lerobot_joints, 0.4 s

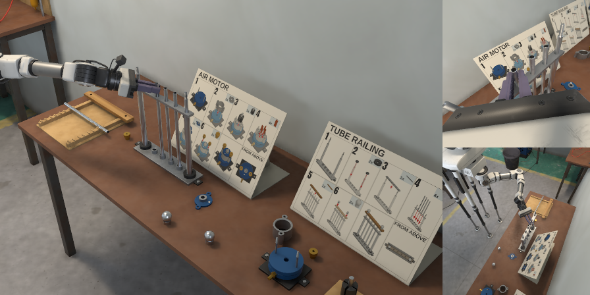R joints -53 82 89 122 150 40 -58, 818 -181 285, 77 -55 -32, -58 -82 0, 11. Torso joints 666. Base. Camera -95 -1387 1117, 58 57 -58, 70 -71 0
{"j1.pos": -53.0, "j2.pos": 81.9, "j3.pos": 89.4, "j4.pos": 122.1, "j5.pos": 150.2, "j6.pos": 40.3, "j7.pos": -58.0, "grip.pos": 10, "t1.pos": 665.8, "forward.pos": 0.0, "left.pos": 0.0, "turn_left.pos": 0.0}

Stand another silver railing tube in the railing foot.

{"j1.pos": -52.8, "j2.pos": 81.8, "j3.pos": 89.5, "j4.pos": 122.2, "j5.pos": 150.3, "j6.pos": 41.2, "j7.pos": -58.2, "grip.pos": 24, "t1.pos": 665.6, "forward.pos": 0.0, "left.pos": 0.1, "turn_left.pos": 0.0}
